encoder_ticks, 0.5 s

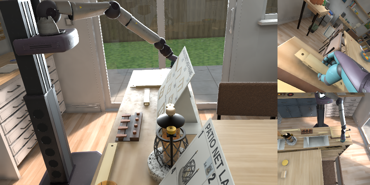R joints -31 94 -28 41 6 17 41, 745 217 29, 0 0 -100, 99 -12 0, 30, tips 16 24 124, 21 70 125, 4 69 125, -13 69 122, -28 67 109. Torso joints 917. Base. Camera 518 -1178 552, -3 91 -42, 100 0 -7
1695,3115,1729,2518,2121,2244,2518,30,16,24,124,21,70,125,4,69,125,-13,69,122,-28,67,109,917,0,0,2048

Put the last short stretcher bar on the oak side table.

1693,3088,1736,2545,2119,2244,2507,16,17,51,116,20,54,121,5,61,123,-12,66,121,-28,67,109,917,0,0,2048
